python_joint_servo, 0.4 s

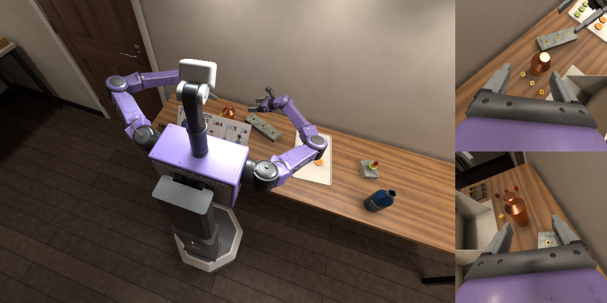R joints 80 42 87 78 122 50 -79, 624 -79 204, 20 80 -56, 97 -25 0, 80. L joints 112 58 60 104 104 39 -34, 583 166 256, 40 -57 -72, -82 -57 -1, 80. Torso joints 834. Base. Camera -336 -223 1204, 51 15 -85, 33 -94 3
right.servo_j([1.399, 0.734, 1.518, 1.364, 2.134, 0.865, -1.379])
right.gripper.move(0.080)
left.servo_j([1.955, 1.019, 1.041, 1.820, 1.822, 0.689, -0.585])
left.gripper.move(0.080)
torso.move(0.834)
base.move(0.000, 0.000, 0.000)

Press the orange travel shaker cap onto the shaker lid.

finish()
